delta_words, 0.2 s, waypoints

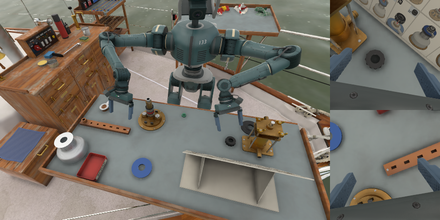R -268 663 576, -19 91 -38, -91 -1 42, 108. L 292 710 509, 17 77 -62, -97 0 -26, 110. Base. Camera 1724, -4 75 66, 100 5 0

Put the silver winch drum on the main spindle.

R right 0 B503493500
